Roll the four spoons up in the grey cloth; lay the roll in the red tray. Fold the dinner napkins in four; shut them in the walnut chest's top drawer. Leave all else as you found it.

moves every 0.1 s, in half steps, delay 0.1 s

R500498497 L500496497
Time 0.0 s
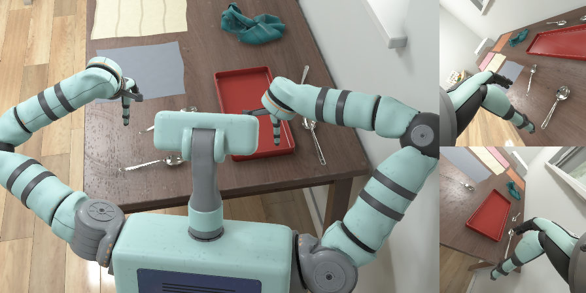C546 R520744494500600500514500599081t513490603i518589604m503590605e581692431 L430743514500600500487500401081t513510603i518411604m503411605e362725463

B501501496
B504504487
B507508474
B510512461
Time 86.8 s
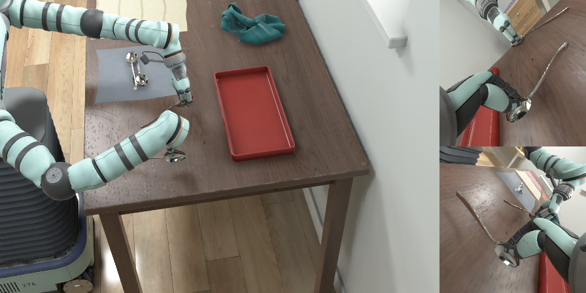C546 R450787518501600500487500599000t512534604i514544605m504544604e389758470 L456787567503600501454500589000t513467604i517457605m503457604e386756628

R492476509500510500500t502519491i502485493 L484474518501490502500
R488480514498514501500 L481480528503486503500
R488484517496516501500 L478486536501482504500
R488488523496520501500i499489495 L474490541502478506500
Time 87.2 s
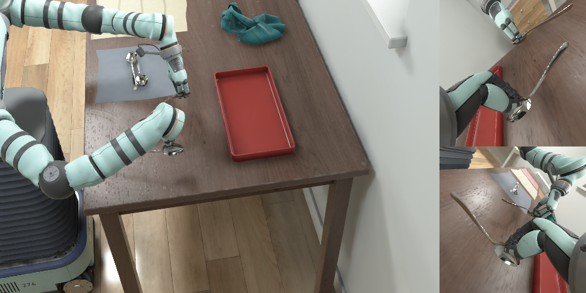C546 R449782520501600499493501600000t512533604i517543604m504544604e389756469 L454782571501600503448498585000t513467604i517457605m503457604e386755633

R486492524497522503500 L471492547502474506500
R485494522497524503500 L470494549502474506500
R485494522496524501500i501488494 L470494549503474507500
R484494525496524501500 L469494548503474507500
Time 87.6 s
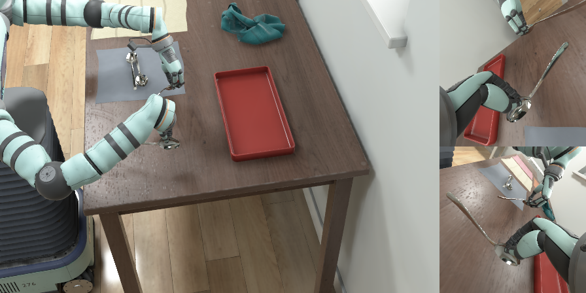C546 R447781524499600496510504599000t511533604i515543605m504544605e387755467 L448781581497600504433495574000t513467604i517457605m503457604e385758645

R484494525497524503500 L469494548505474506500
R486494524497522503500 L470494549505474506500t502482492
R486492524496522501500i500489495m499494496 L472494548502472506500
R486494524496524501500 L471494547502472506500
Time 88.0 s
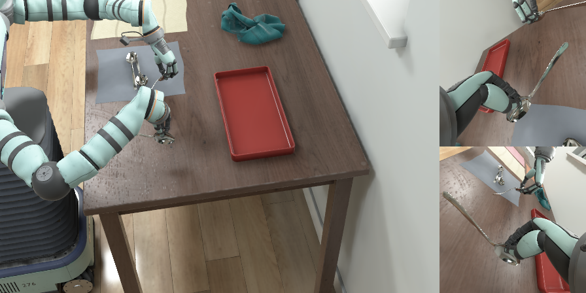C546 R444780530497600493528507596000t511533604i517543604m504545605e387753465 L442780591491599506420489559000t513467604i517457605m503457604e382758656

R484494525496524501500 L470494549503474507500
R485492522496524501500i498491497m501495498 L470494549503474507500
R486494524497524503500 L471494547503474507500
R486494524497524503500 L471494547503476507500
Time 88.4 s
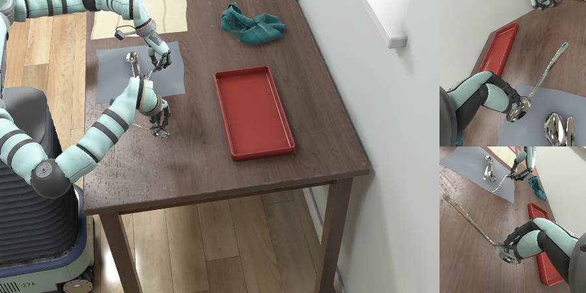C546 R441779535494599490545511589000t511534604i520543605m503545604e387751465 L436780602485599506410484540000t513467604i517457605m503457604e378755666

R486494524497524503500t504519492i498490495m501493497 L471496547503476507500
R485496522495524504500 L471500544502478509500
R486498521494524505500 L471500541502480509500
R489498522494524505500 L471502541502482509500
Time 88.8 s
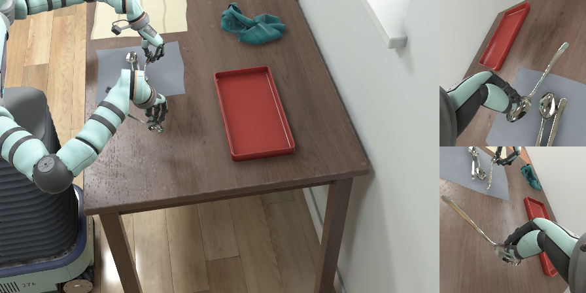C546 R438779540490599489560515579000t512534604i519543605m504545605e389748467 L429780612479598504405479523000t513467604i517457605m503457604e374752674

R489498522495526507500 L470504539500482510500
R488500523495526507500 L470506537500482510500
R488500523495526507500t504518492i498489495m500492496 L470506537502484512500
R489500522495526507500 L470504537502484512500
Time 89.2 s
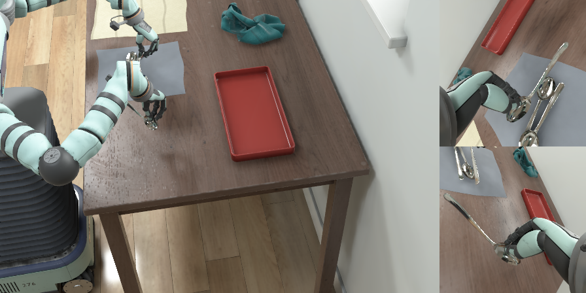C546 R436780544483598487573521565000t512534604i519544605m504545605e392746471 L423781620472596502404472509000t513467604i517457605m503457604e370749681

R489500522493526508500 L472504538500484510500
R488500520493526508500 L470506537500484510500
R488500520495524507500 L472506535500484510500
R489500519497522505500 L473504534500486510500
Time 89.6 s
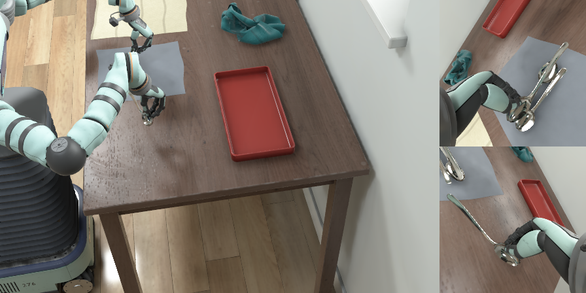C546 R434781549475596487583528547000t512534604i518544605m504545605e396743476 L417783629464593498407464497000t513467604i517457605m503457604e364746687

R491500515497520505500 L477502529501488507500
R492500512497516505500 L481502521499490506500t501483493m500506497
R493498508497510503500 L486500514501494504500
R495498507498508501500 L492498509501496504500
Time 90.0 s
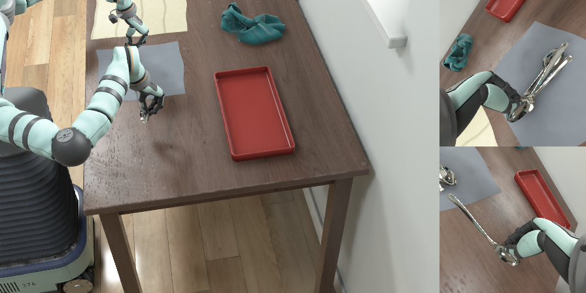C546 R432781553469594489588533533000t512534604i518544605m504545605e398741480 L412785635459591494410459488000t513467604i517457605m503457604e359744691

L495498504
hold
hold
hold
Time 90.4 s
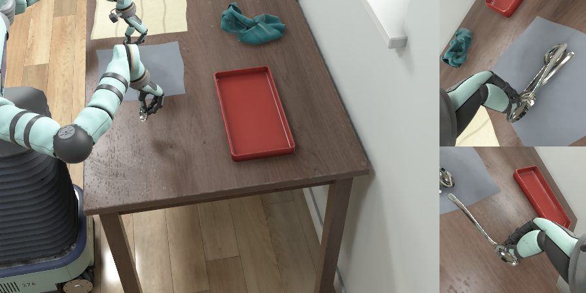C546 R431781554468594489589534530000t512534604i518544605m504545605e399740481 L411785636458590494411457487000t512467604i517458605m502458604e359744692

hold
hold
L500496497
hold
L499498498
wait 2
L499498498499502498500e503514497
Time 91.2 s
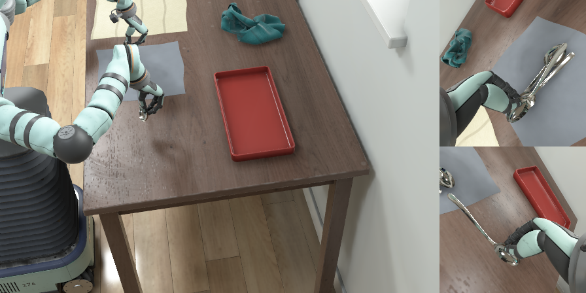C546 R431781554468594489589534530000t512534604i518544605m504545605e399740481 L411785636458590494411457487000t512467604i517458605m502458604e359744691

L500500497499506498500
Rt505518492 L500502497496510498500
L502504496494514499500
L502508496494516499500
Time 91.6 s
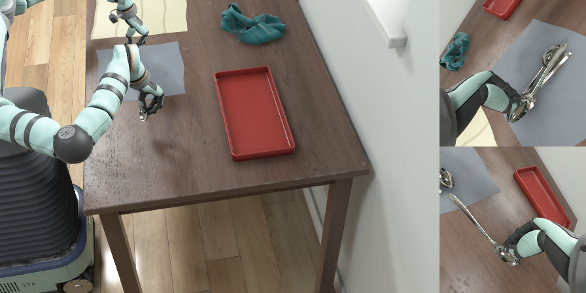C546 R431781554468594489589534530000t513534604i518544605m504545605e399740481 L412786635458591494410458493000t512467604i517458605m502458604e359746691

L502508496494516499500
L502512499494514499500
L500514497497510500500
L499518498
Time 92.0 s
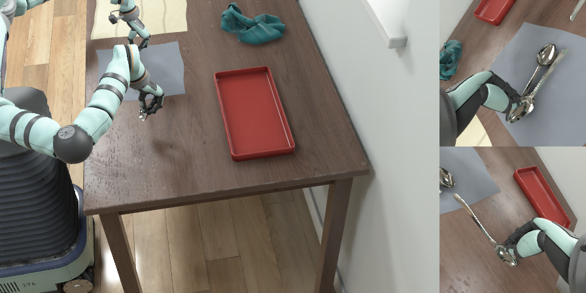C546 R431781554468594489589534530000t513534604i518544605m504544604e399740481 L412789635458590495409458504000t512467604i517458605m502458604e358750692

L497518500
L497514500
L497508500
Lt500482492
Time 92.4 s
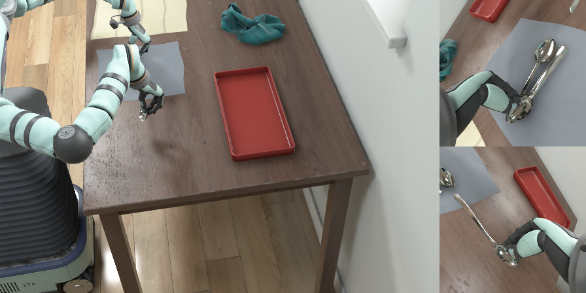C546 R431781554468594489589534530000t513534604i518544605m504544604e399740481 L412793635458590496410458505000t512467604i517458605m502458604e358753691

hold
hold
Lt500491497i500507497m501503498
Lt501500500i500501500m500501500
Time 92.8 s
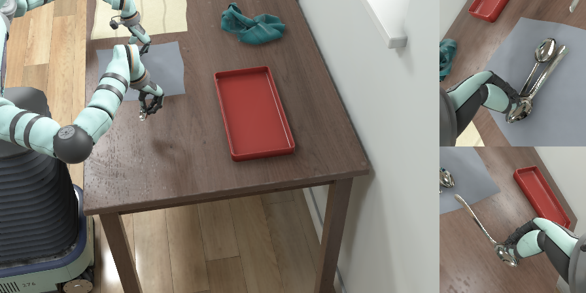C546 R431781554468594489589534530000t513534604i518544605m504544604e399740481 L412793635458590496409458505000t512467604i517458605m502457604e358753691

Lt500501500i500499500m500499500
Lt500501500i500498500m500498500
Lt500501500i500498500m500497500
Lt500502500i500497500m500497500
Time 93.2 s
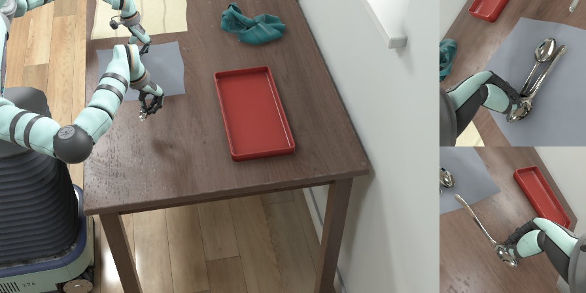C546 R431781554468594489589534530000t513534604i518544605m504544604e399740481 L412793635458590496409458505001t512469604i517455605m503456604e358753691

Lt500509500i500490500m500488500
Li500489500m500486500
Lt501506500i501490500m500485500
Li501492500m501495501
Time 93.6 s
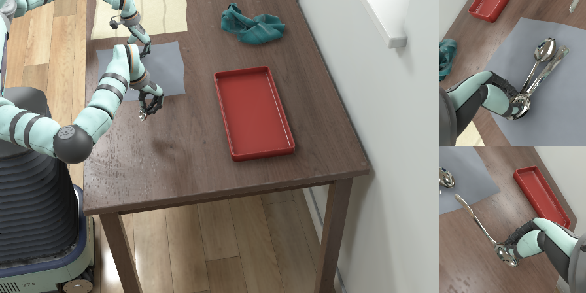C546 R431781554468594489589534530000t513534604i518544605m504544604e399740481 L412793635458590496409458505018t512477604i517448605m502444604e358753691

Li501494500m501501501
Li501497500
Li500501500
hold
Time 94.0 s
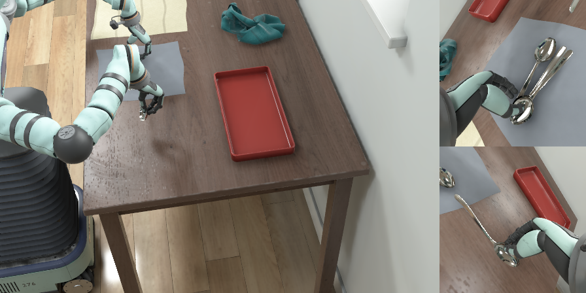C546 R431781554468594489589534530000t513534604i518544605m504544604e399740481 L412793635458590496409458505023t513478604i518441605m503443605e358753691

hold
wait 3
L499494498
L500492500
L501488502
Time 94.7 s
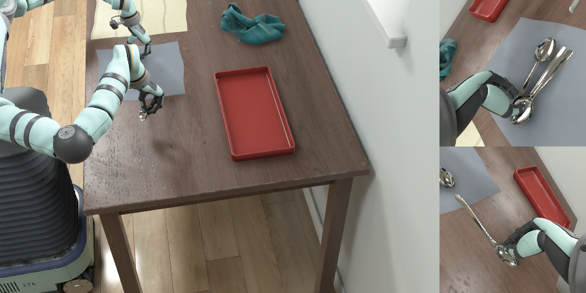C546 R431781554468594489589534530000t513534604i518544605m504544604e399740481 L412793635458590496409458505022t513478604i518443605m503443605e358753691

Rt503518492i498488494m500493496 L501482502499500498500
L500476503499500496500
Ri499487494 L494474505502500493500
Ri501484493 L488470510504500486500
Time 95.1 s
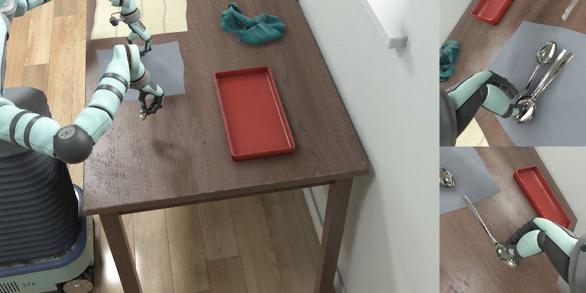C546 R431781554468594489589534530000t513534604i515545605m504543604e399740481 L413790635459591496409459505022t513478604i518443605m503443605e358752692

Ri502483492m500495497 L483466517505498481500
L479466519504498479500
Rt501518492i499487494 L478468518505500481500
L483474514504500486500e479498512
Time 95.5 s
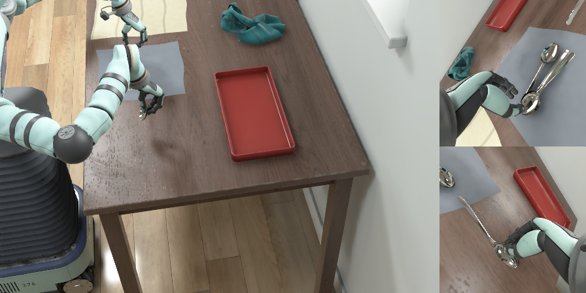C546 R431781554468594489589534530000t514534604i518544605m504543604e399740481 L410784639471596498404471504022t513478604i518443605m503443605e352748696

Ri497490495 L489482509502498490500
Ri494495498m500492496
hold
Rt504517492i497489495
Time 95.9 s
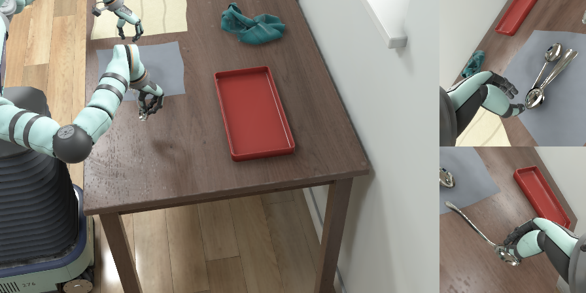C546 R431781554468594489589534530000t512534604i519544605m504545604e399740481 L408780641479598500402479502022t513478604i518443605m503443605e348747699

Rt503517493i498486493m500494497
hold
R496494508501500502500i500484493 L495496504
R495494517 L495494509500500497500
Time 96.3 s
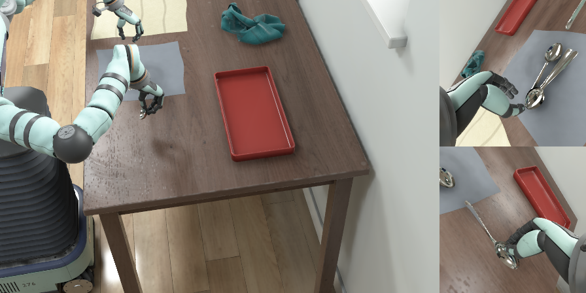C546 R431781554468594489589534530000t513534604i516545605m503543604e399740481 L408781641479598500402479502022t513478604i518443605m503443605e348747698

R494494531503502500500e514510527 L493492516501500494500
R491492546504504502500i501484492m500496498 L489488524501500494500
R488490558505504503500 L487486531499500493500
R487488567505504503500 L488486536499500493500
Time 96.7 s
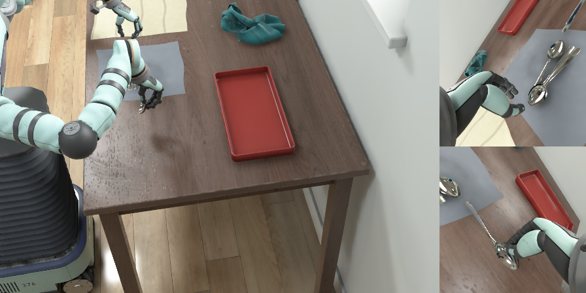C546 R430781560466594491589535529000t513534604i516544605m503543603e401741486 L407779645482598501402482502022t513478604i518443605m503443605e344746701

R487488570507504505500t501519492i498490495m501496498 L486486537499500493500
R487488570507504505500i497493497 L484486538499500493500
R487490570507504502500 L485488535501500492500
R487494570507504502500t502518492i498489495m501494497 L485488530501500492500
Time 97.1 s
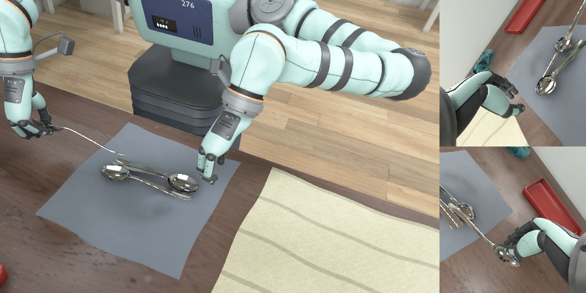C544 R432607363515593535481537409000t512534604i519543605m503544604e376568421 L511606345506599511551488585022t513478604i518443605m503443605e591571381

R567500477500504494500i499487494 L528490500494500504500
R567502477502502494500 L525494501494500504500
R566506479502502494500e555516464 L521496502494500504500
R564508480502502494500i496492496m500493496e556518467 L517496505494500504500
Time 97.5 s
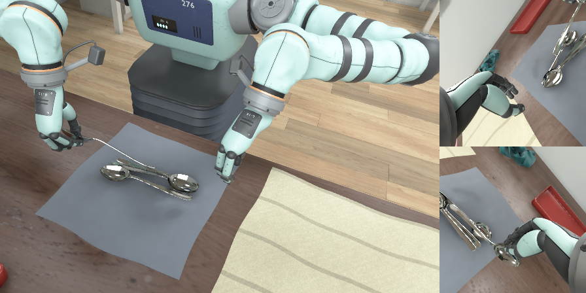C544 R448608357520591535480539410000t513534604i520543605m504544604e387568412 L517604344503600505551494586022t513478604i518443605m503443605e598567388

R556508484i496494497 L515496506494500504500
R548506489501500496500t502518492i497492496 L511496504495500502500
R533504492i498488494 L507496503496500500500
R521502496 L505496504
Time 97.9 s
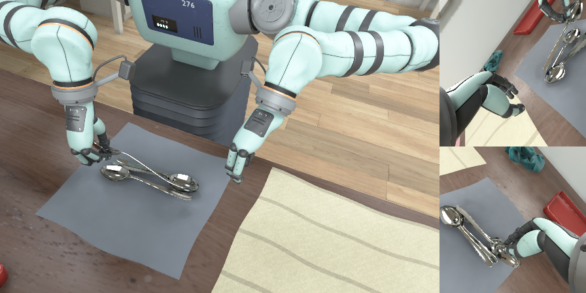C544 R461610353523590537481542411000t513535604i519544605m504544604e398570406 L521604345500600501552499586022t513478604i518443605m503443605e601563394

R509500499
Ri500486493m500495497
hold
hold
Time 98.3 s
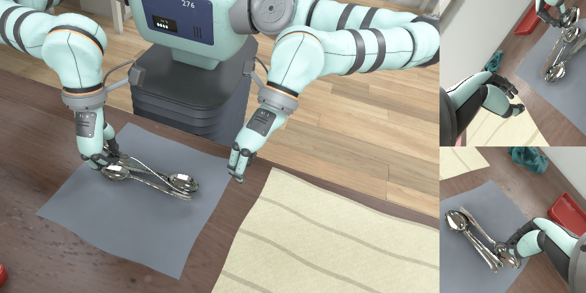C544 R464611352523590537481542411000t512534604i515544605m503543604e401570405 L521604345500600500552500586022t513478604i518443605m503443605e602562395

Ri501485493m501496498
hold
R497496503
Ri498491496m500493497
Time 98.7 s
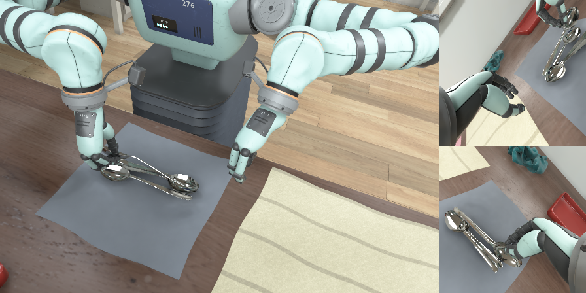C544 R464611352523590537481542411000t512534604i519542604m504544604e401570405 L521604345500600500552500586022t513478604i518443605m503443605e602562395

Ri497494497m500492496
R499496504
Rt504518492i498491496m501494497
Ri498489495
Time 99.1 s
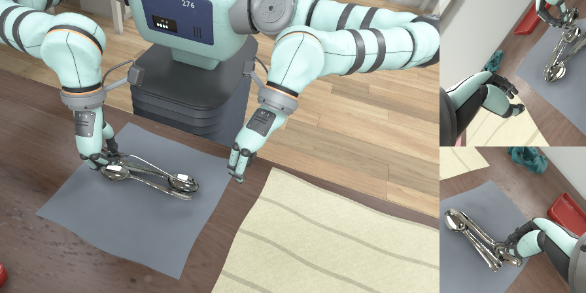C544 R463611352523590537481542411000t512534604i518543605m503544604e400570405 L521604345500600500552500586022t513478604i518443605m503443605e602562395

R497498501499502497500
R497500501500506496500
R497502503499508493500i500487494m500494497
R495506502497512492500i500486493
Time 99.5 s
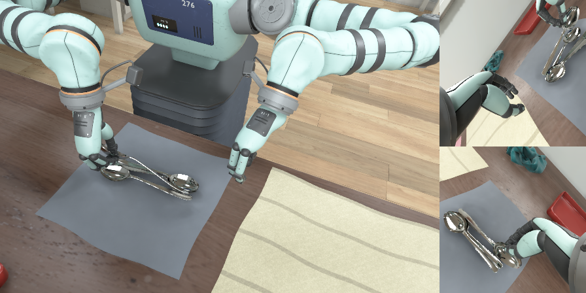C544 R463611352525590536480542411000t512534604i516544605m504544604e400571405 L521604345500600500552500586022t513478604i518443605m503443605e602562395

R495508502497514490500
R493508501497514490500t502518492i498489495
R495510502497512492500i496493497
R497512501496508494500
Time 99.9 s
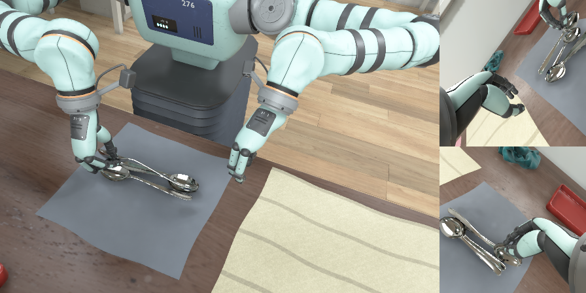C544 R463613351535588532474542413000t513534604i521542604m503544604e396573407 L521604345500600500552500586022t513478604i518443605m503443605e602562395

R497516501497504497500t503518492i498490495
R499520504499502497500i499487494m501495497
R499518504
R499516502i498489495
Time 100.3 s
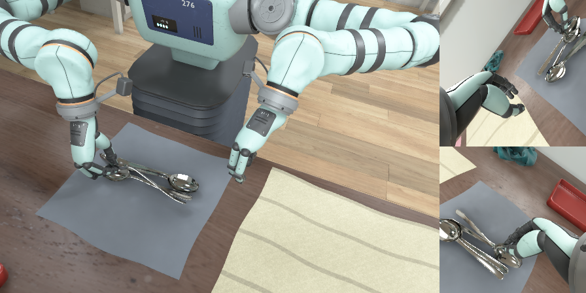C544 R462618351539588529472541413000t512534604i519543605m503544604e395577408 L521604345500600500552500586022t513478604i518443605m503443605e602562395

R499512502
R499506504i497490495m500493496
R499502504
hold
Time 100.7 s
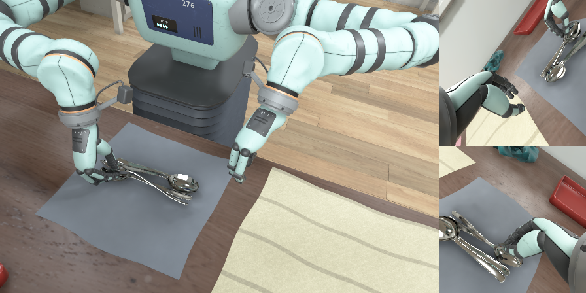C544 R462621351539588529472541413000t512534604i518543605m504544604e395579408 L521604345500600500552500586022t513478604i518443605m503443605e602562395

Ri500487494m501494497
R499496502
Rt503513495i501489495m500496498
Rt501505498i502496498m500498499
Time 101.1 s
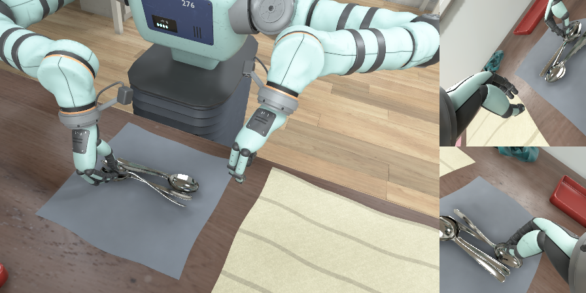C544 R462621351539588529472541413000t511534604i515543604m504544604e395579408 L521604345500600500552500586022t513478604i518443605m503443605e602562395

Rt501500500i501501500m499500500
Rt500499500i499502500m500501500
Rt501499500i499502500m500502500
Rt501498500i499502500m500503500
